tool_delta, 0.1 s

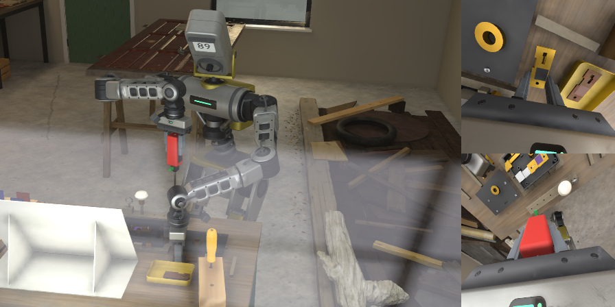R -163 756 1783, 0 100 0, -87 0 49, 42. L -130 1015 1533, 0 100 0, 0 0 -100, 30. Base. Camera 1027, 1 39 92, 100 -3 0

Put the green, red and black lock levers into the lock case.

R500500499500500500490 L500500488500500500470 B500500500
